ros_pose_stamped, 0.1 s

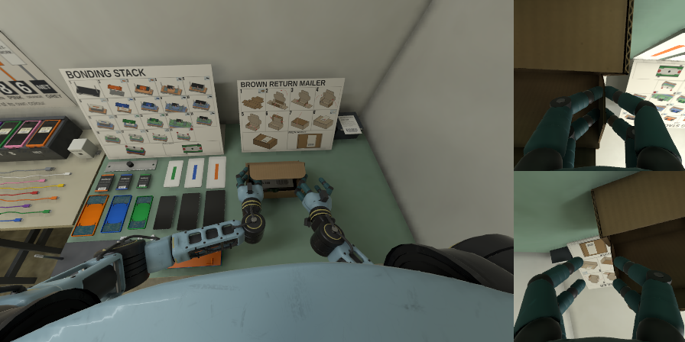R 389 -234 965, 91 -17 -37, 25 95 19, 41, tips 19 -29 131, 19 28 131, -19 28 131, -19 -29 131. L 457 -21 956, 96 -4 -27, 3 100 -4, 0, tips 19 12 129, 19 -1 128, -19 -5 130, -19 8 130. Base. Head -7 59. Camera 118 -8 1537, 51 -6 -86, -12 -99 0
right_pose: {position: {x: 0.3885, y: -0.2338, z: 0.9648}, orientation: {x: 0.160, y: 0.813, z: 0.007, w: 0.560}}
right_gripper: {position: 0.0406}
right_thumb: {thumb_x: 0.0186, thumb_y: -0.0293, thumb_z: 0.1307}
right_index: {index_x: 0.0186, index_y: 0.0276, index_z: 0.1305}
right_middle: {middle_x: -0.0186, middle_y: 0.0279, middle_z: 0.1313}
right_ring: {ring_x: -0.0186, ring_y: -0.0290, ring_z: 0.1306}
left_pose: {position: {x: 0.4565, y: -0.0211, z: 0.9563}, orientation: {x: 0.002, y: 0.798, z: -0.024, w: 0.602}}
left_gripper: {position: 0.0000}
left_thumb: {thumb_x: 0.0187, thumb_y: 0.0117, thumb_z: 0.1293}
left_index: {index_x: 0.0186, index_y: -0.0013, index_z: 0.1281}
left_middle: {middle_x: -0.0186, middle_y: -0.0045, middle_z: 0.1300}
left_ring: {ring_x: -0.0186, ring_y: 0.0082, ring_z: 0.1305}
base: {forward: 0.0000, left: 0.0000, turn_left: 0.000}
head: {pan: -0.119, tilt: 1.030}

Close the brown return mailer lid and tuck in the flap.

right_pose: {position: {x: 0.3893, y: -0.2705, z: 0.9730}, orientation: {x: 0.356, y: 0.807, z: 0.058, w: 0.467}}
right_gripper: {position: 0.0403}
right_thumb: {thumb_x: 0.0185, thumb_y: -0.0284, thumb_z: 0.1307}
right_index: {index_x: 0.0186, index_y: 0.0284, index_z: 0.1315}
right_middle: {middle_x: -0.0186, middle_y: 0.0281, middle_z: 0.1312}
right_ring: {ring_x: -0.0186, ring_y: -0.0281, ring_z: 0.1311}
left_pose: {position: {x: 0.4546, y: -0.0208, z: 0.9551}, orientation: {x: -0.001, y: 0.797, z: -0.022, w: 0.603}}
left_thumb: {thumb_x: 0.0188, thumb_y: -0.0030, thumb_z: 0.1224}
left_index: {index_x: 0.0186, index_y: 0.0200, index_z: 0.1133}
left_middle: {middle_x: -0.0186, middle_y: 0.0224, middle_z: 0.1109}
left_ring: {ring_x: -0.0186, ring_y: -0.0221, ring_z: 0.1101}
base: {forward: -0.0001, left: 0.0000, turn_left: 0.000}
